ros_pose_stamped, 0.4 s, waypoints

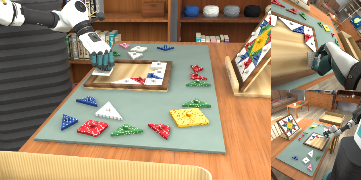R 221 -429 53, 1 0 -100, 46 -89 1, 3, tips 17 33 106, 19 57 108, 7 44 64, -10 42 57, -21 41 52. Base. Camera -15 -1432 414, 31 87 -39, 94 -34 -3
pose: {position: {x: 0.2205, y: -0.4294, z: 0.0527}, orientation: {x: 0.972, y: 0.236, z: 0.003, w: 0.002}}
gripper: {position: 0.0031}
thumb: {thumb_x: 0.0175, thumb_y: 0.0328, thumb_z: 0.1060}
index: {index_x: 0.0189, index_y: 0.0573, index_z: 0.1077}
middle: {middle_x: 0.0068, middle_y: 0.0445, middle_z: 0.0642}
ring: {ring_x: -0.0103, ring_y: 0.0423, ring_z: 0.0571}
little: {little_x: -0.0215, little_y: 0.0413, little_z: 0.0524}
base: {forward: 0.0000, left: 0.0000, turn_left: 0.000}

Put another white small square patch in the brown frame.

pose: {position: {x: 0.2183, y: -0.4291, z: 0.0508}, orientation: {x: 0.972, y: 0.233, z: 0.000, w: 0.002}}
gripper: {position: 0.0000}
thumb: {thumb_x: 0.0173, thumb_y: 0.0344, thumb_z: 0.1048}
index: {index_x: 0.0189, index_y: 0.0526, index_z: 0.1057}
middle: {middle_x: 0.0068, middle_y: 0.0441, middle_z: 0.0644}
ring: {ring_x: -0.0106, ring_y: 0.0426, ring_z: 0.0567}
little: {little_x: -0.0209, little_y: 0.0405, little_z: 0.0530}
base: {forward: 0.0000, left: -0.0001, turn_left: 0.000}
